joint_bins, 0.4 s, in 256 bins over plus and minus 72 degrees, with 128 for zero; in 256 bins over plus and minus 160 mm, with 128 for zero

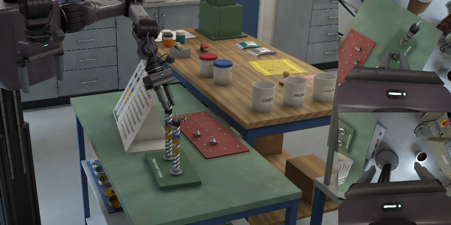R joints -20 142 48 117 -77 49 154, 396 -200 468, 0 0 -100, 0 -100 0, 110. L joints 101 86 -109 129 -57 -20 -62, 458 302 247, 50 -8 -86, -15 -99 0, 26. Torso joints 829. Base. Camera 1398 -1026 924, -53 75 -40, 82 58 0

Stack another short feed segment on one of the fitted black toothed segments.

128 128 128 128 128 128 128 255 128 128 128 128 128 128 127 94 128 128 128 128
